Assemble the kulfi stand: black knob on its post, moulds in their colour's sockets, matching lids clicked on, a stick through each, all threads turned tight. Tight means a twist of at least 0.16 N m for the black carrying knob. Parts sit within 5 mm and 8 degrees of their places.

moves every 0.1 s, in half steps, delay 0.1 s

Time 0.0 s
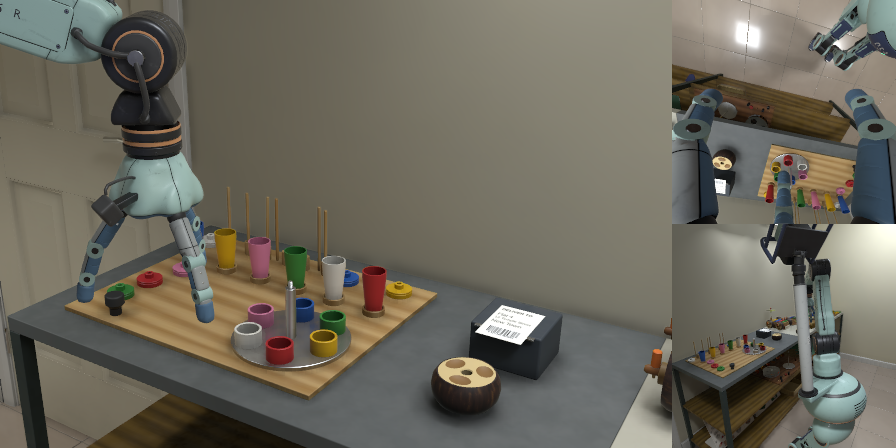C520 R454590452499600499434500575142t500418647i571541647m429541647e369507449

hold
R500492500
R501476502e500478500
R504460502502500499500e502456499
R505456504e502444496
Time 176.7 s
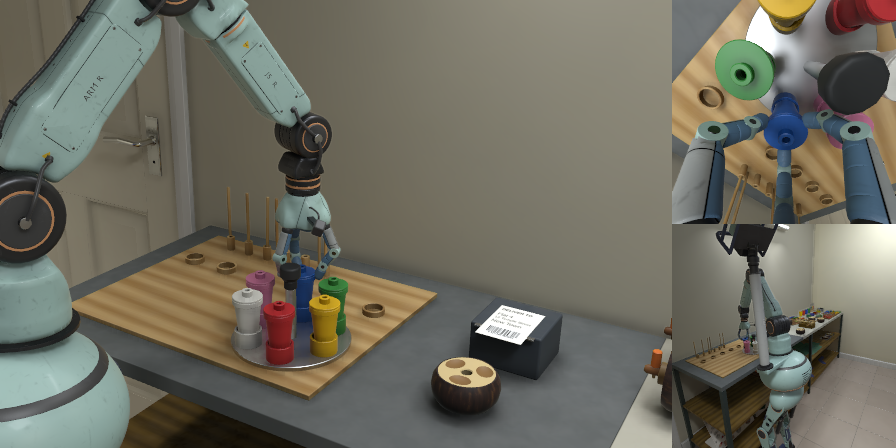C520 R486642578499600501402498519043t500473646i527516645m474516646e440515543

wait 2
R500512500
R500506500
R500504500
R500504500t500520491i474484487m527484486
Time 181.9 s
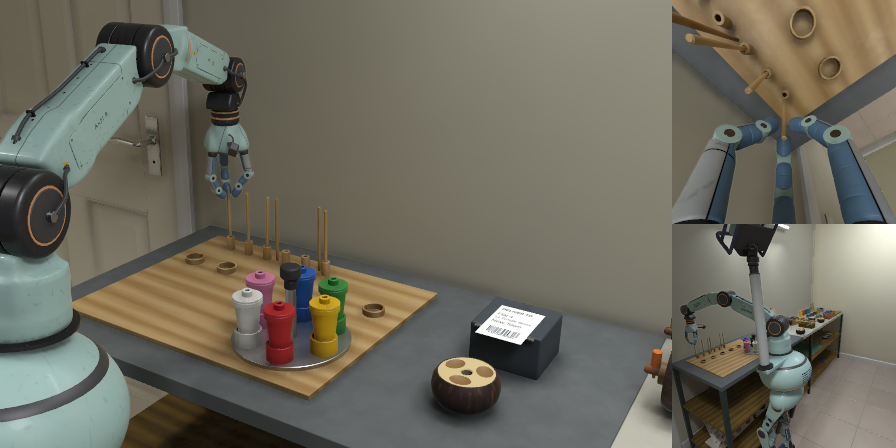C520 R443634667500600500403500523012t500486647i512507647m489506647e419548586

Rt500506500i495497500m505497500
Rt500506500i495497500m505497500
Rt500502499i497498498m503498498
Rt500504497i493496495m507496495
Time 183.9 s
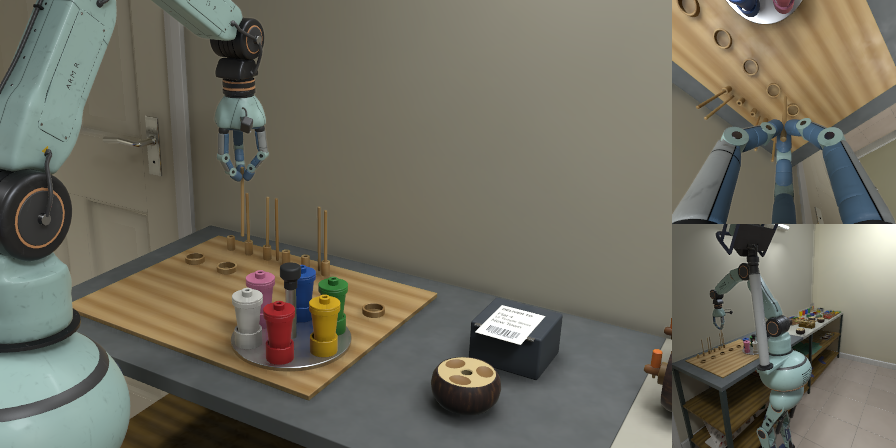C520 R458607612500600501404499529003t500490647i508505646m493504647e417504542

R530478402497502499500
R529478401497504499500
R527480402
R528480403498502501500
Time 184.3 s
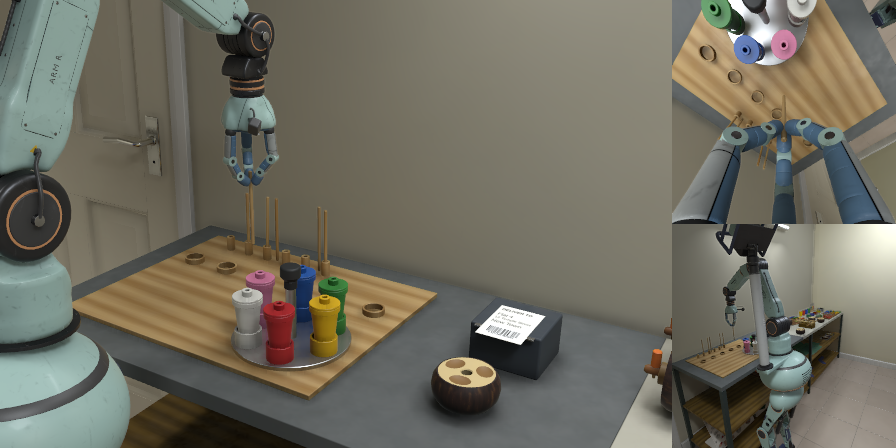C520 R464603590500600501405500531003t500490646i509505646m493504647e413498529

R530478402498504501500
R530480402
R529482401499502498500
R529488401499502498500
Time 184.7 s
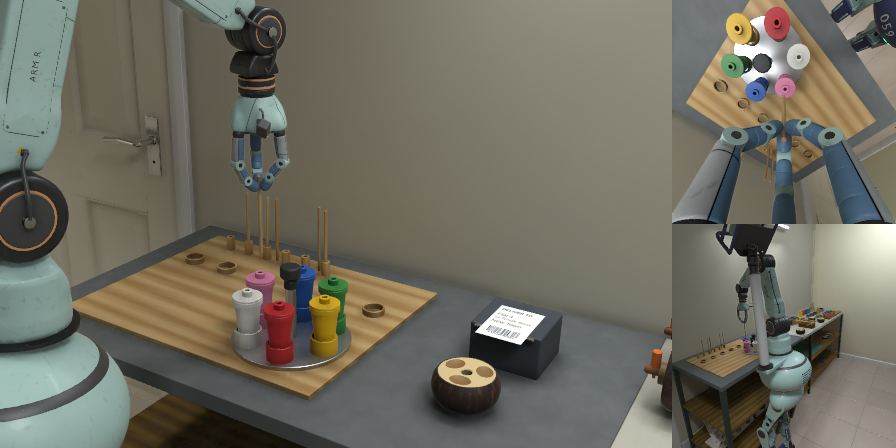C520 R470599571499600501406499533003t500490646i509505646m493504647e410496521

R530494402497504499500
R531508407497504499500
R528524413
R518536443497502499500
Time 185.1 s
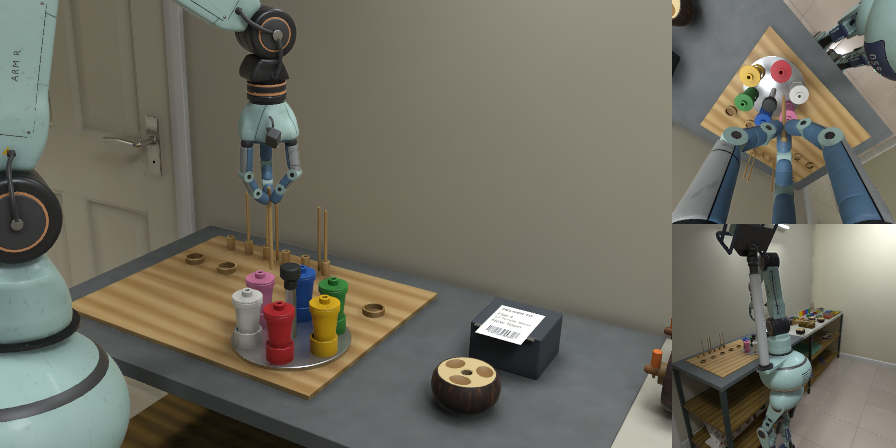C520 R476598547500600501406499535003t500490646i509505646m493504647e406494515

R510540472
R503526491
hold
hold
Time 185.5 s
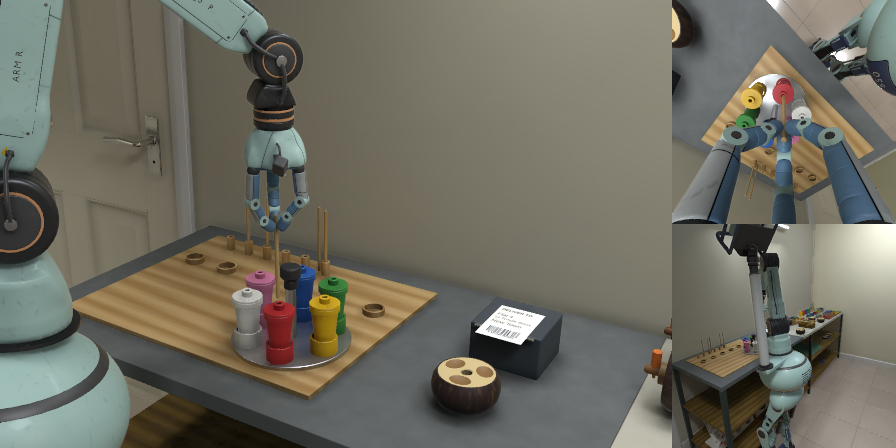C520 R478605541499600500407499536003t500490646i509505646m493504647e409494515

R500500500
hold
R501506502503502501500
R501512502504502500500
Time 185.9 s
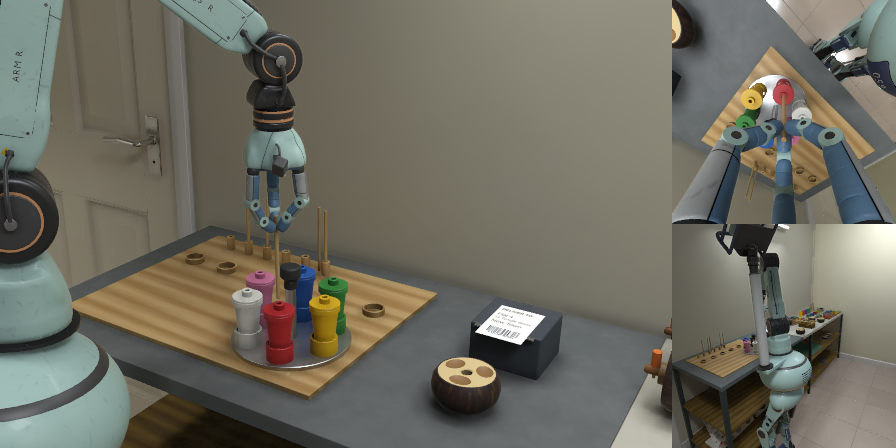C520 R478605541500600500407500536003t500490646i509505646m493504647e409494515

R503512501
R500510500
R500510500
R500510500
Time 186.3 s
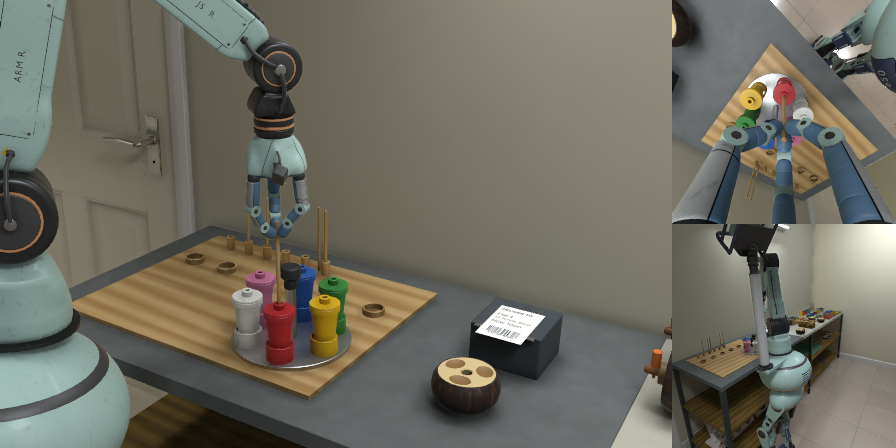C520 R478608541500600502407499537003t500490646i509505646m493504647e410495516

R500508500
hold
R500500500
hold
R500502500
R500516500
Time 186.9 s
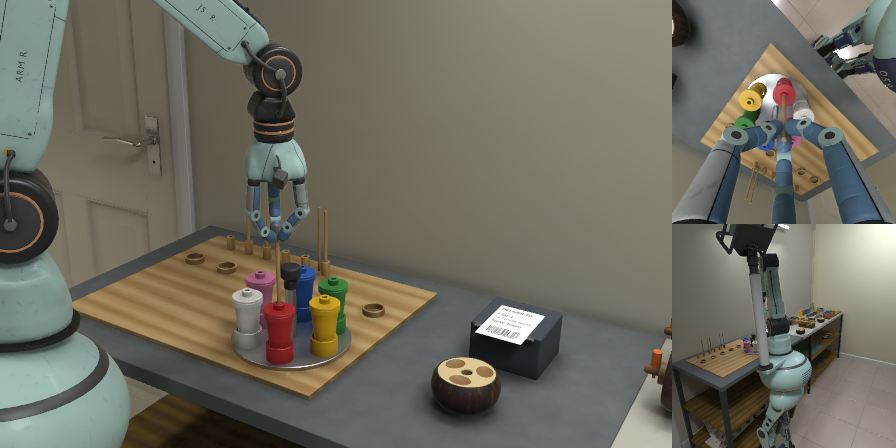C520 R478609541500600502407499537003t500490646i509505646m493504647e411495516

R500532500
R500550500
R503560501
R503562501
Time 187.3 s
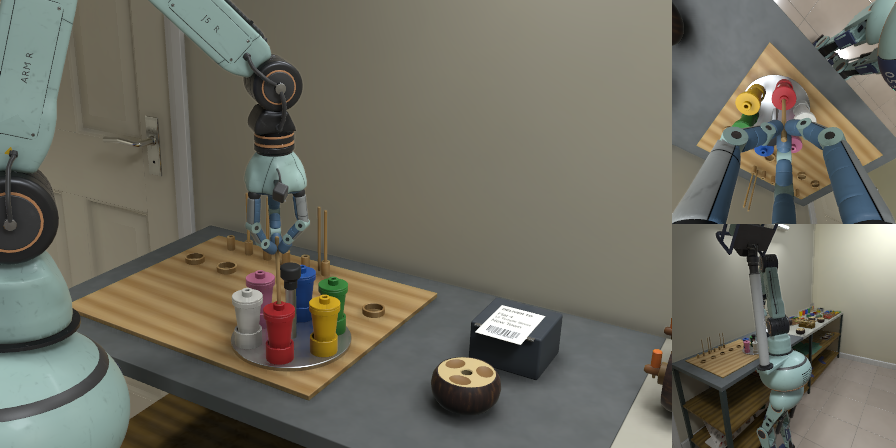C520 R478617541500600502407499537003t500490646i509505646m493504647e418497519

R500554500
R500544500
R500534500
R500524500
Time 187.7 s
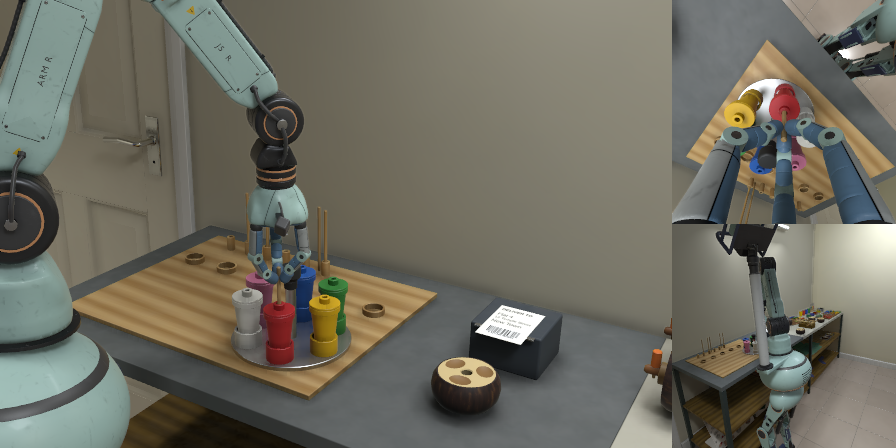C520 R478628541500600502407499537003t500490646i509505646m493504647e425500521

R500516500t500503499i495498498m504497498
R500508500t500501499i498499499m501499499
Rt500499500i501501500m499501500
Rt500497500i503502500m497502500
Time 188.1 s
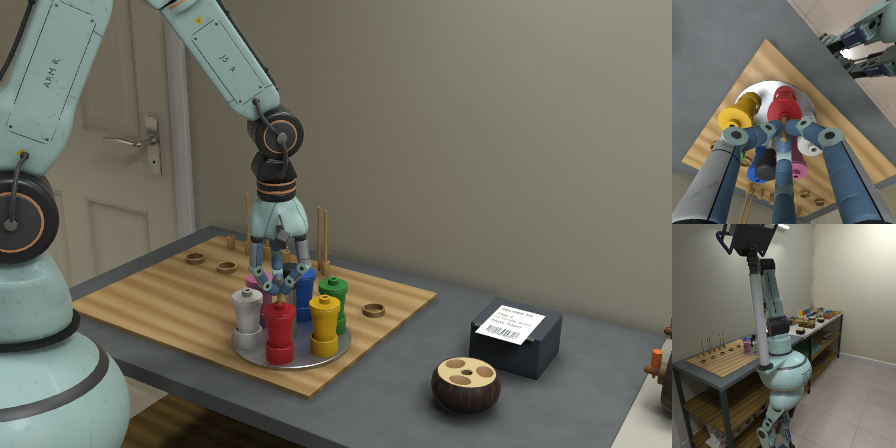C520 R478631541500600502407499537004t500490646i509505647m492504647e426500522

Rt500495500i505503500m496502500
Rt500492500i507504500m491505500
Rt500494500i505503500m493504500
hold
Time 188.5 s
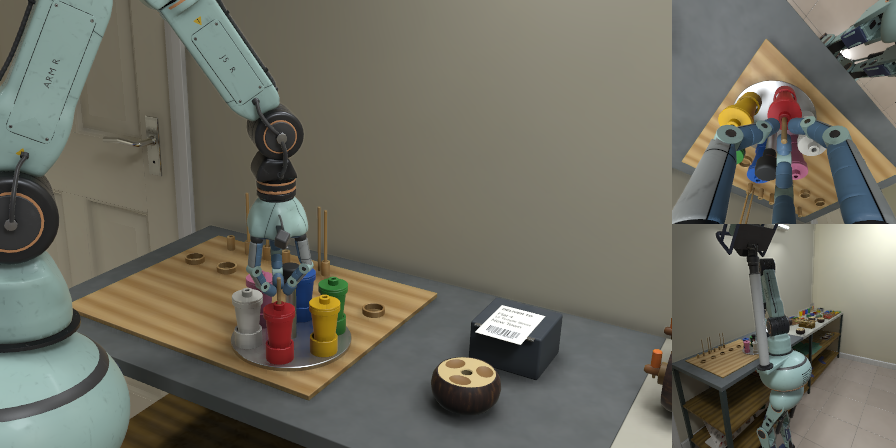C520 R478631541500600502407499537014t500484646i513508646m488507647e426500522

hold
hold
hold
hold
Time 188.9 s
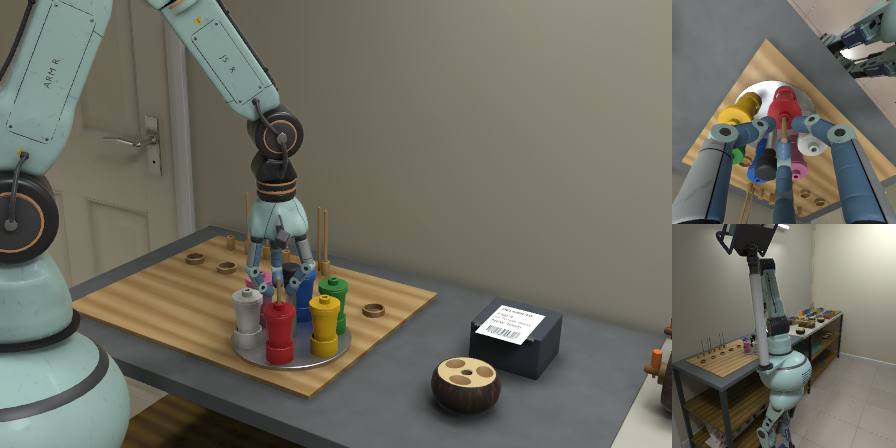C520 R478631541500600502407499537022t500481646i516509646m484510647e426500522

hold
R500478500
R497456507
R489454535500506500500
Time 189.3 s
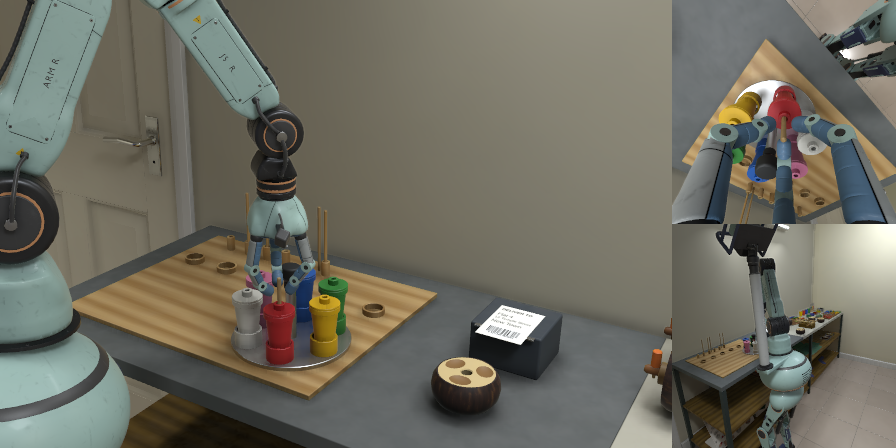C520 R478630541500600502407499537022t500481646i516509646m483510647e425500521

R484466567500514500500
R480480591499518503500
R479492601499520503500
R479498604501522502500
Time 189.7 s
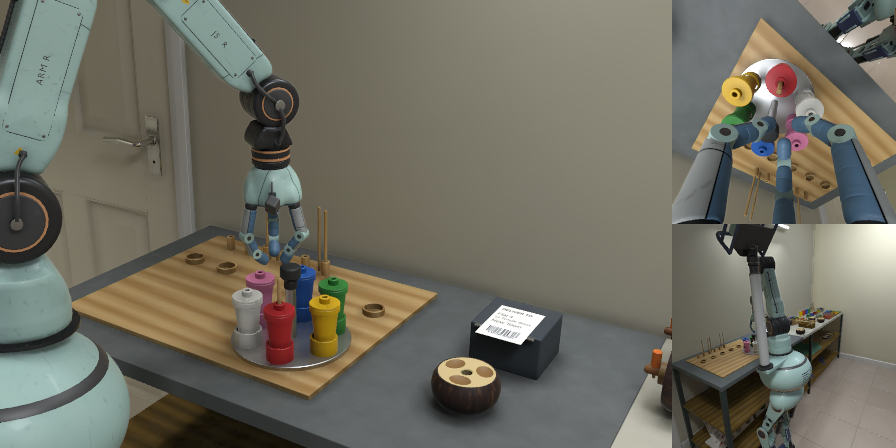C520 R475622554500600501410499545022t500481646i516509646m483510647e420498523

R478500602503520501500
R478500602501520502500
R478500602501520502500
R478500602501520502500
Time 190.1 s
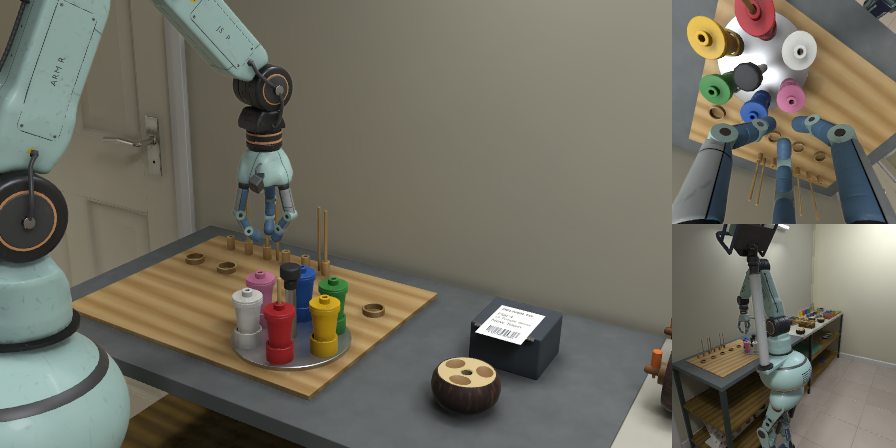C520 R471621577500600501419499558022t500481646i516509646m483510647e421501532

R478500602500520500500
R478502602500522500500
R478502602503520501500
R479500601503520501500
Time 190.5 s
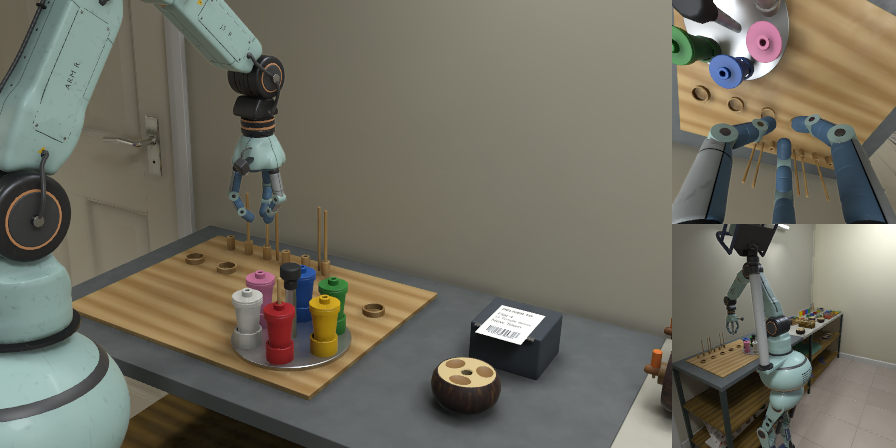C520 R466622602500600500430500572022t500481646i516509646m483510647e423508547

R478500602501520502500
R478500602501520502500
R479502604500520500500
R479502604502520499500
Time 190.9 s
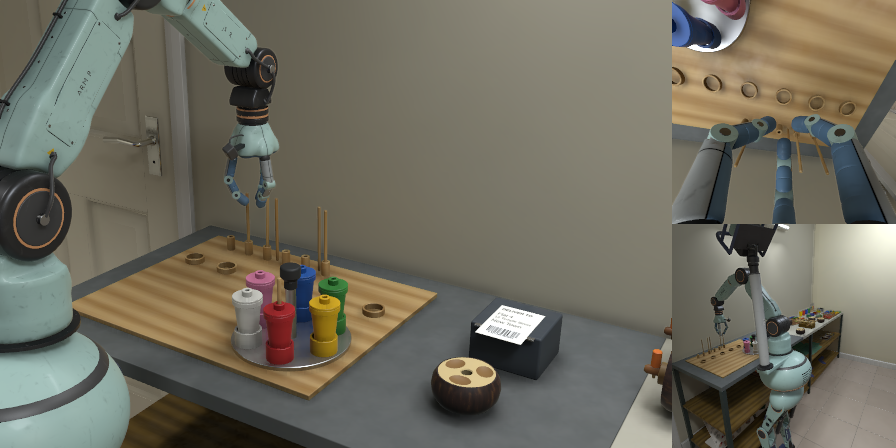C520 R461622625500600500442500581022t500481646i516509646m483510647e424517560

R478502602503520501500
R478502599501520502500
R479506594500520500500
R484508575502516499500
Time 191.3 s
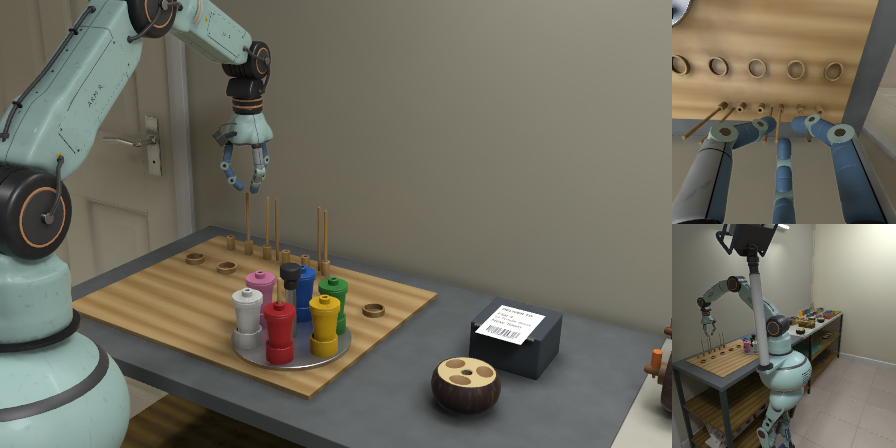C520 R456622647500600499455501589022t500481646i516509646m483510647e424531574

R489508550503510501500
R495506525
R498502508
hold
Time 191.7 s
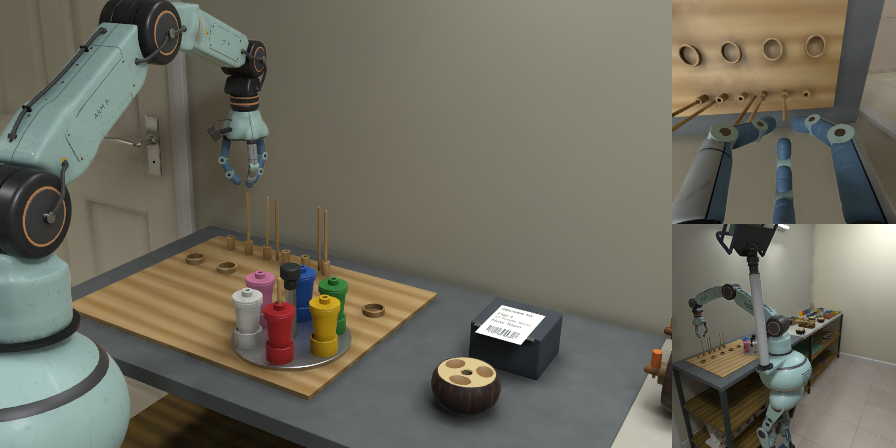C520 R454624657500600500461500592022t500481646i516509646m483510647e424537578

hold
R500518500
R500538500
R501542502
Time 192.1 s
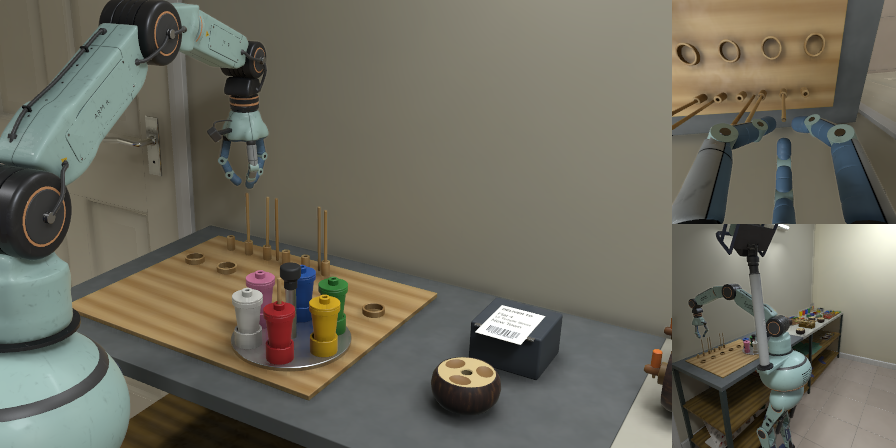C520 R454627657500600500461500592022t500481646i516509646m483510647e424538579

R501534502t500505500i496498500m504497500
R500526500
R500518500t500505500i496498500m505497500
R500510500t500505500i496497500m505497500
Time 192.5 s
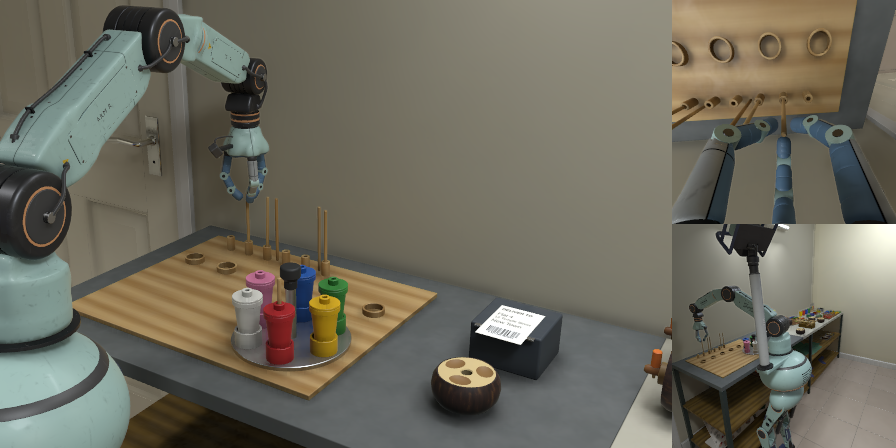C520 R454634657500600500461500592015t500485646i513508647m487507647e425541580

Rt500505500i496497500m505497500
Rt500505500i496497500m505497500
Rt500505500i495497500m505497500
Rt500501500i498499499m502499499
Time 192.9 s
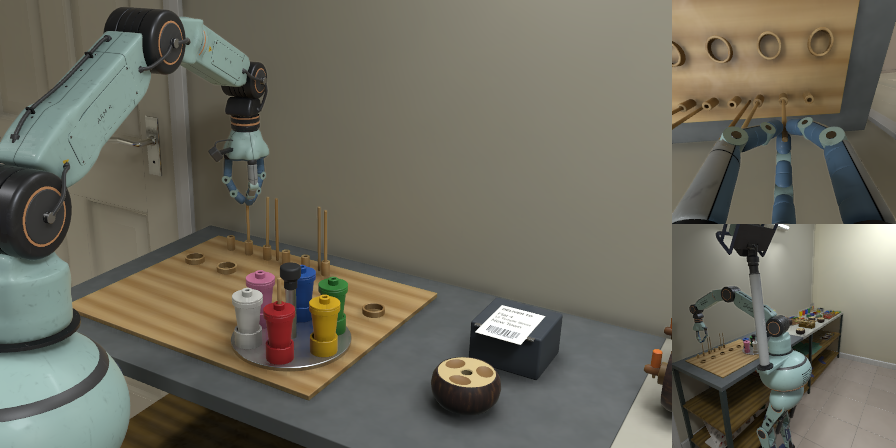C520 R454634657500600500461500592004t500491647i510505647m491505647e425541580

Rt500503497i494497496m506497495
R500498500t500504497m507496495
R499478498
R500454493500502500500m506497497
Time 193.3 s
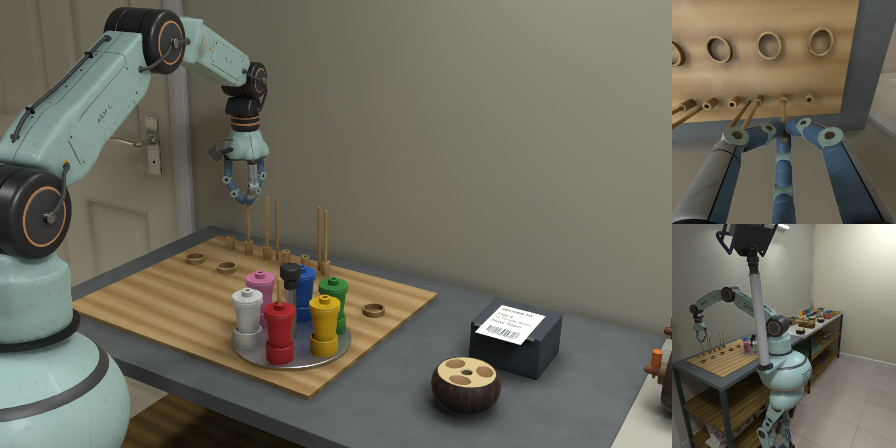C520 R454634657500600500461500592003t500491646i509505646m492504646e425541580

R502442470
R505442442
R509452418
R510466404497502499500
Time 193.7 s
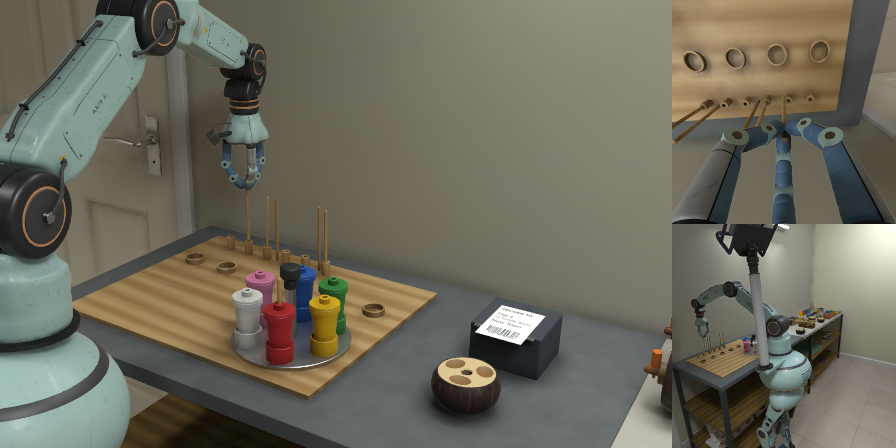C520 R455622648500600501462499592003t500491646i509505646m492504646e423526570

R511474398497504499500
R510476396
R511476395
R511476395500502500500
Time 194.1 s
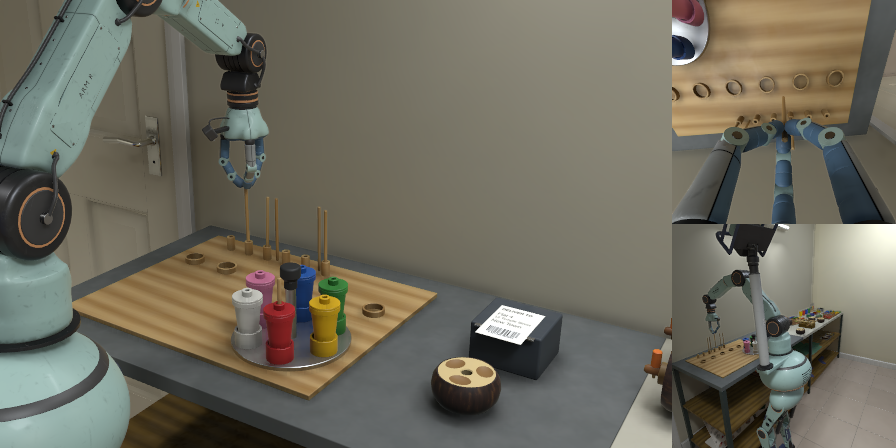C520 R457616626500600500463500593003t500491646i509505646m492504646e421511554

R511478398
R511478395498502501500
R510478396
R511478398497502499500
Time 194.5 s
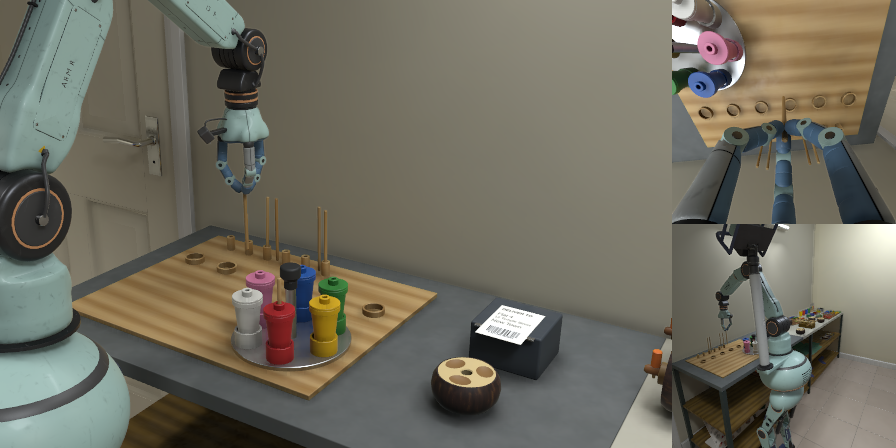C520 R459611603500600501465499594003t500491646i509505646m492504646e416502538

R511478398
R511478395497502499500
R511478395
R511480395498502501500
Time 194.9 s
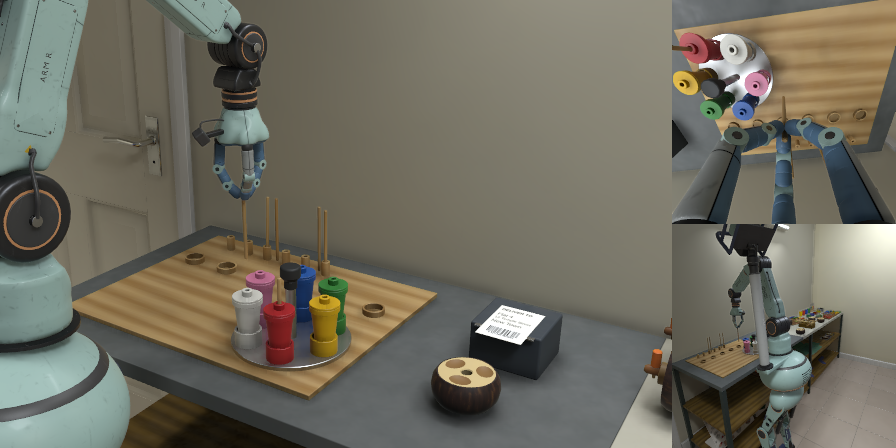C520 R461606580500600501466499594003t500491646i509505646m492504646e409496523

R511486395
R511492403497502499500
R511502424
R508512450497502499500
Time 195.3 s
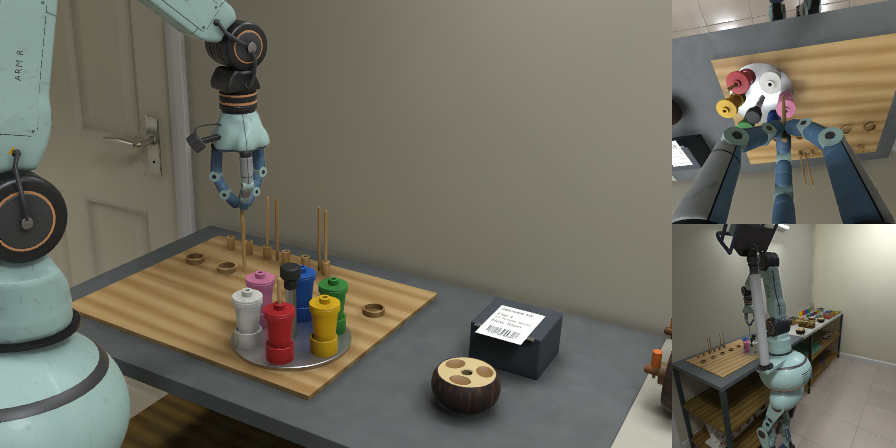C520 R463603558500600501467499595003t500491646i509505646m492504646e402493514

R505512478
R503504493
hold
hold
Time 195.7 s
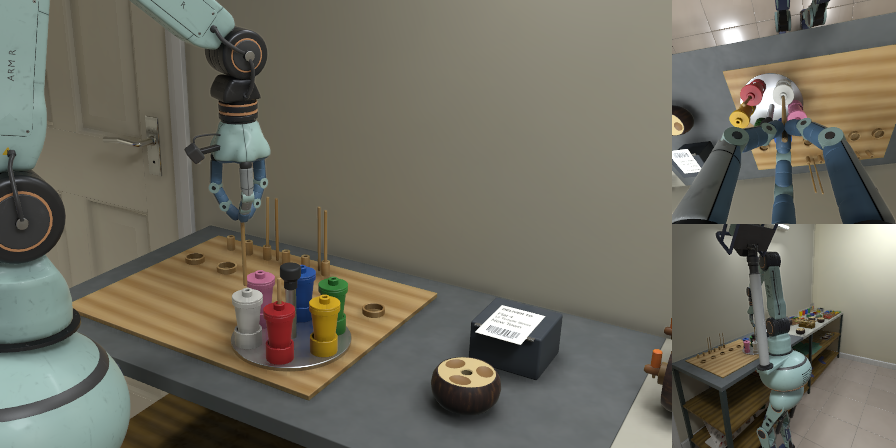C520 R464605553500600500468500595003t500491646i509505646m492504646e402493514

R503506501503500501500
R506512501
R506512501
R503510501
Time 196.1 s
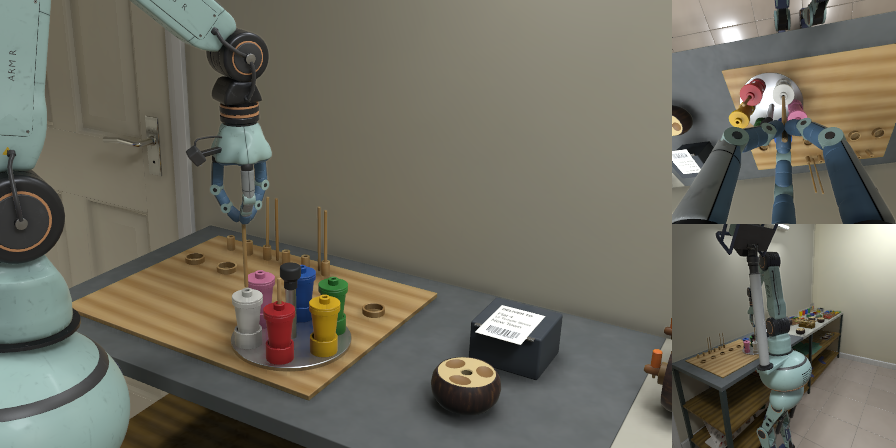C520 R465606553499600501468499595003t500491646i509505646m492504646e404494515

R500510500
R499510498
R500508500
hold
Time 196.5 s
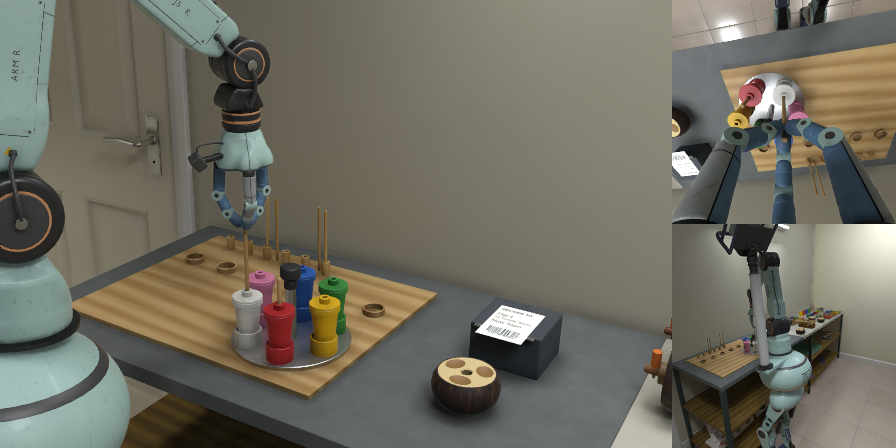C520 R465609553499600501468499595003t500491646i509505646m492504646e405494516

hold
hold
R500516500
R500534500
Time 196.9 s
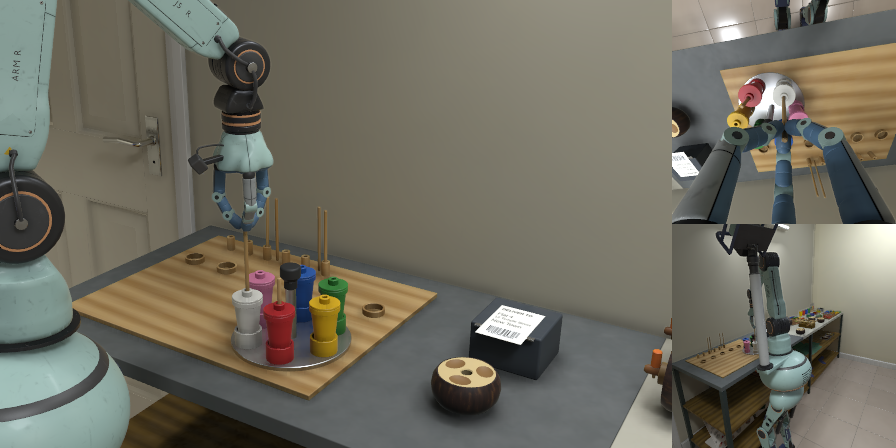C520 R465609553500600501468499595003t500491646i509505646m492504646e405494516

R500550500
R500558500
R500562500i495497497m505498497
R500556500
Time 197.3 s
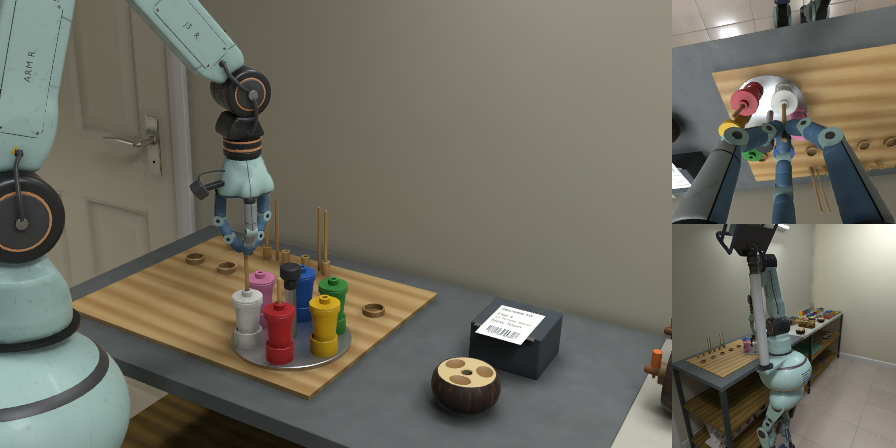C520 R465622553499600501468499595003t500491646i509505646m492504646e413496521

R500544500
R500532500
R500522500
R500518500t500503498i496498498m504498498
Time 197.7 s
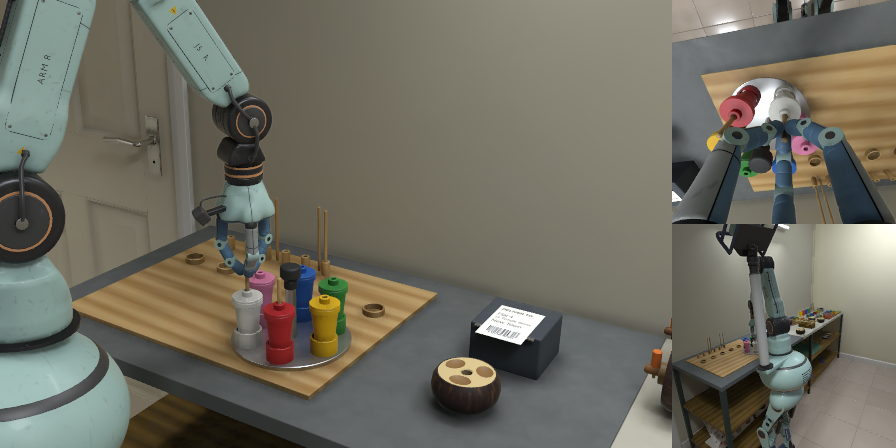C520 R465630553499600501468499595003t500491646i509505646m492504646e418498524

Rt500501499i499499499m501499499
Rt500499500i501501500m499501500
Rt500497500i503502500m497502500
Rt500495500i504502500m496503500
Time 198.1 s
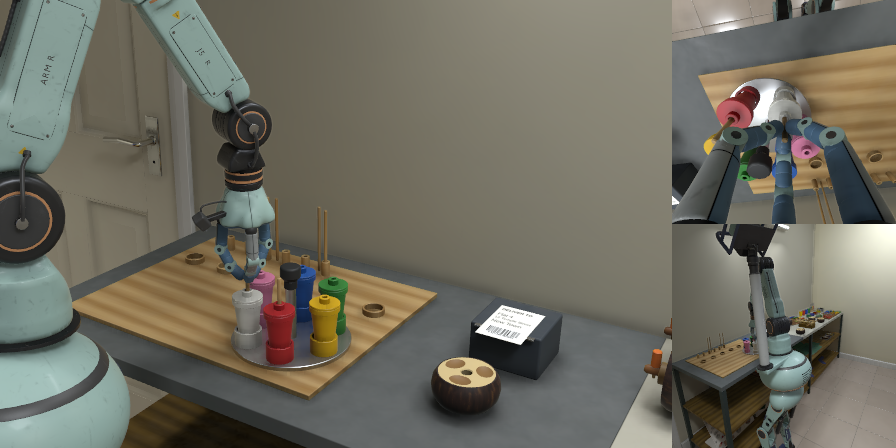C520 R465631553499600501468499595006t500490646i510506646m490505646e419499525

Rt500491500i507504500m493504500
Ri505503500
hold
hold
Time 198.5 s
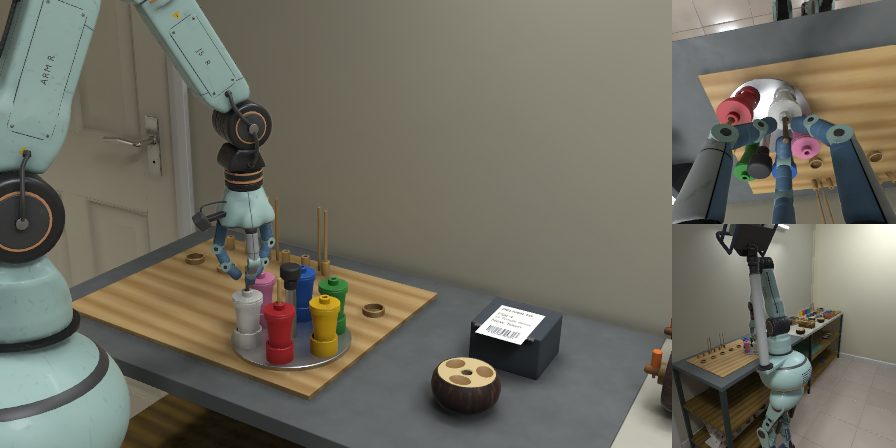C520 R465631553499600501468499595020t500482646i516509646m485509646e419499525

hold
hold
R500478500
R500454504500498500500
R502444532500490500500
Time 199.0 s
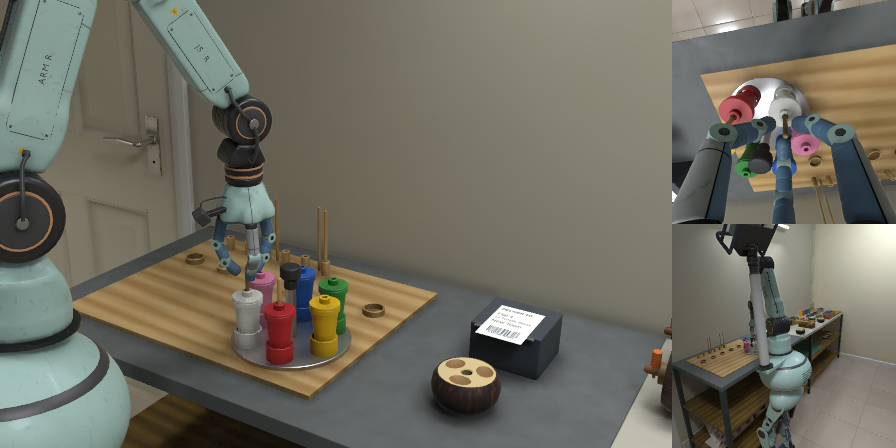C520 R465626554500600501467499595022t500481646i516509646m484509646e416497523

R504448566500482500500
R505468589500478500500
R506484603500476500500
R506492606500476500500
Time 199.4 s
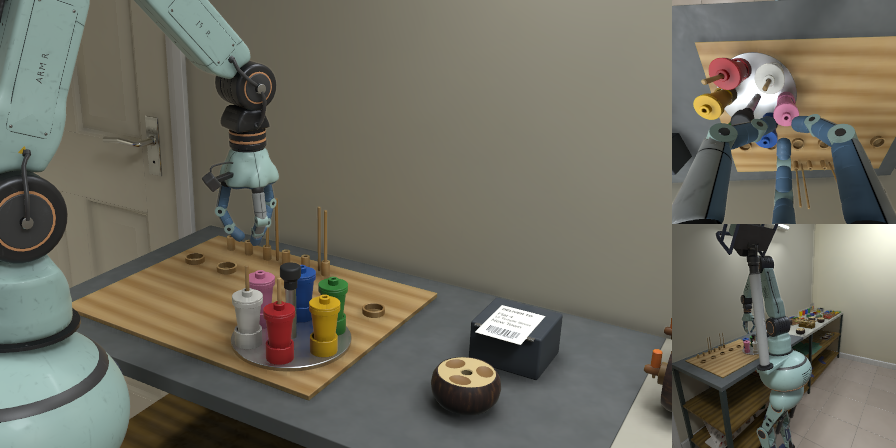C520 R466619569500600501455499589022t500481646i516509646m484509646e415497525

R506496606500476500500
R505500608500476500500
R505500608502476499500
R506500606503476501500
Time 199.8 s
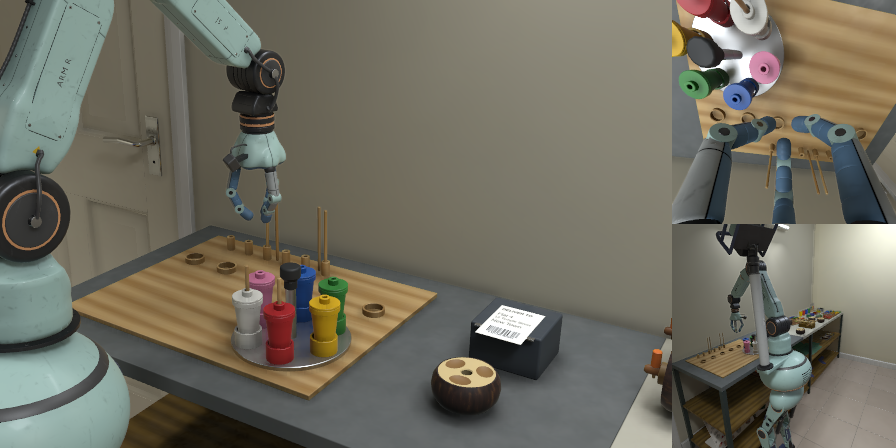C520 R467618592500600500440500580022t500481646i516509646m484509646e420503537

R508502604503476501500
R506502606502476499500
R506502606502476499500
R506502606500476500500
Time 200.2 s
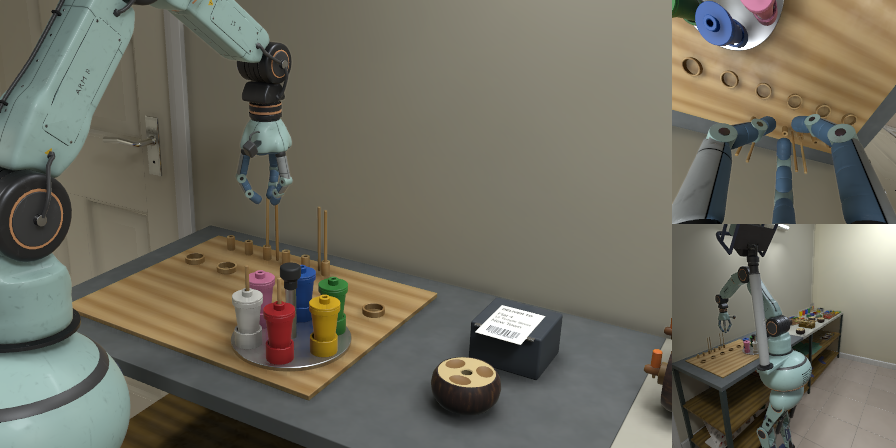C520 R469618615500600500426500567022t500481646i516509646m484509646e425511551

R507506607500476500500
R506510606502476499500
R506514598502478499500
R503520574502482499500
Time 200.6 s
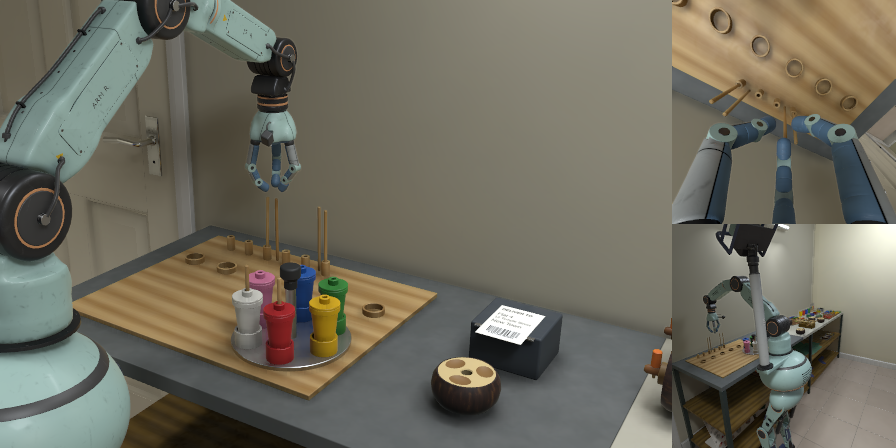C520 R470620639500600499415500553022t500481646i516509646m484509646e429525566

R497524547503488501500
R498514523503494501500
R499504506502498499500
hold
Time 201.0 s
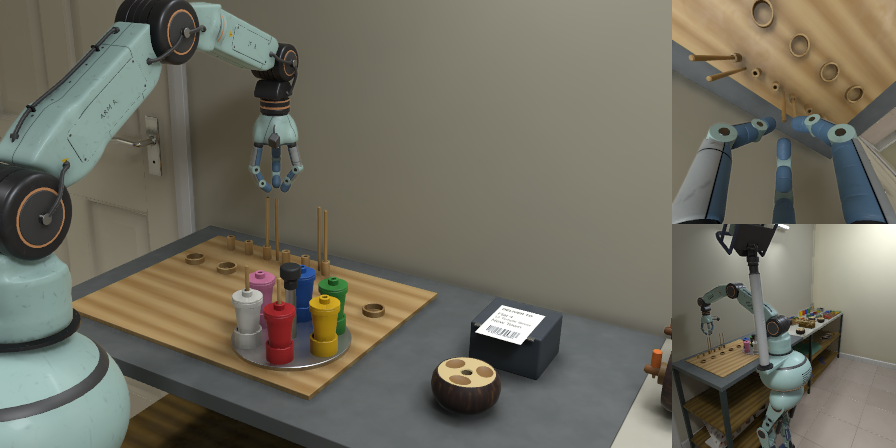C520 R470624648500600500411500546022t500481646i516509646m484509646e431536574

hold
R500518500
R500536500
R500542500
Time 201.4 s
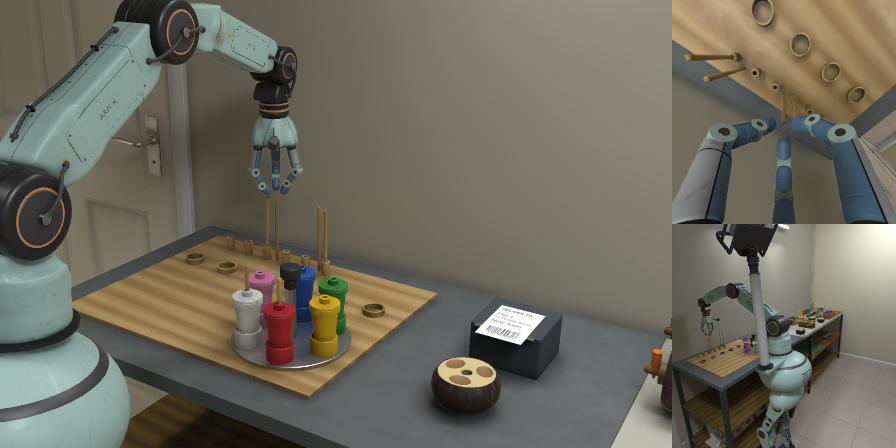C520 R470628647500600500411500546022t500481646i516509646m484509646e431537574

R500536500t500504500i496498500m504498500
R500526500
R500518500m504498500
R500510500t500504500i496498500m504498500
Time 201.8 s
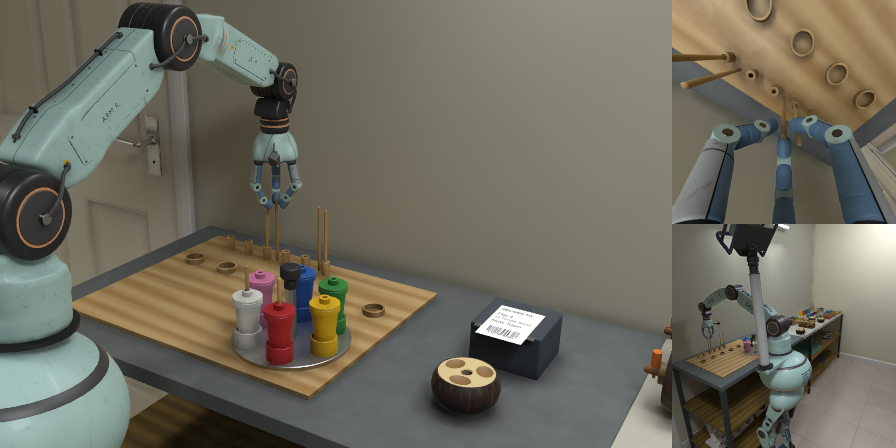C520 R470634647500600500411500546015t500485646i513507646m487508646e432539575

Ri496498500m504498500
Rt500504500i496498500m504498500
Rt500504501i496498500m504497500
Ri496498500m504497500
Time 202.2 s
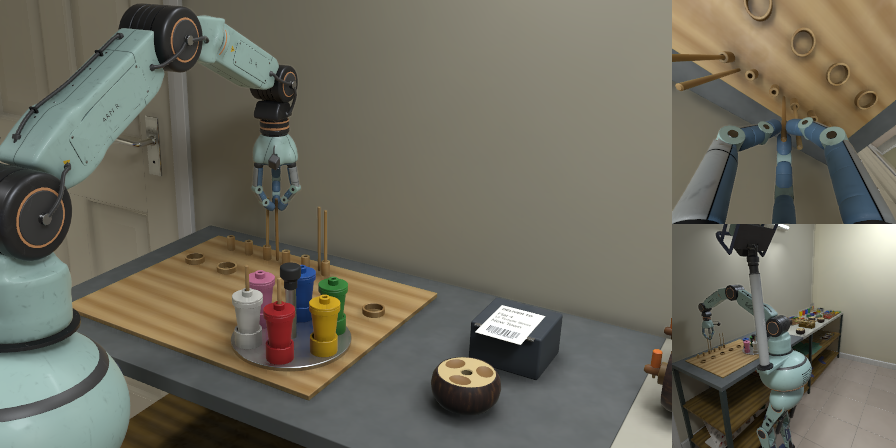C520 R470634647500600500411500546006t500489646i509505647m491505647e432539575

Ri496497500m502498500
R500496500t500503498i496498498m504498497
R500476500t500505497i495497496m506497496
R501452494
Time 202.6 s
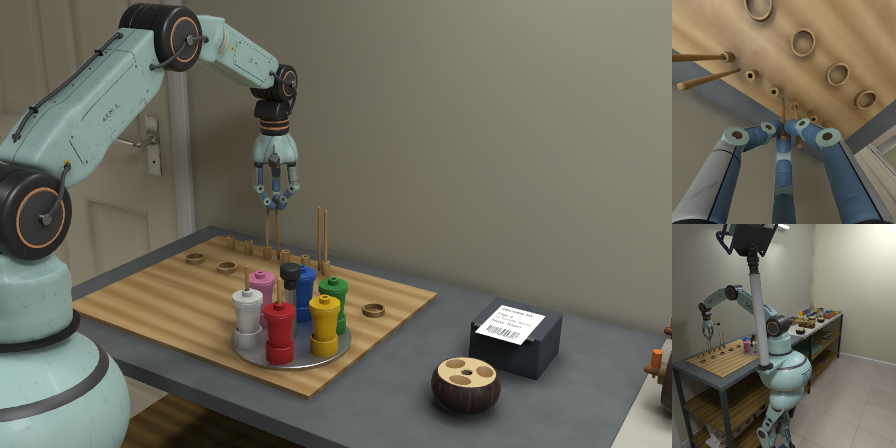C520 R470632647500600500411500546003t500490647i508505647m492505647e432538575

R508440469
R516438440500502500500t500504498
R523448417500504500500
R524460404500504500500
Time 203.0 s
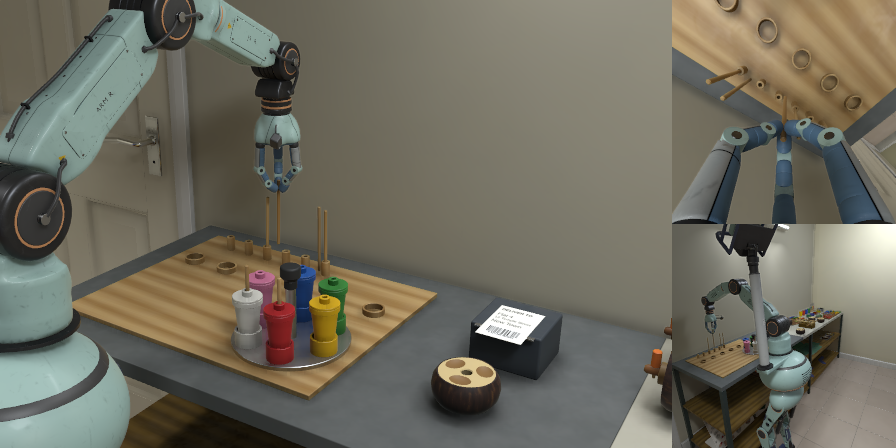C520 R473621639500600500412500547003t500490647i508505646m492505647e431530569

R528466399498504501500
R528466399498504501500
R527468397498504501500
R527470397499504498500
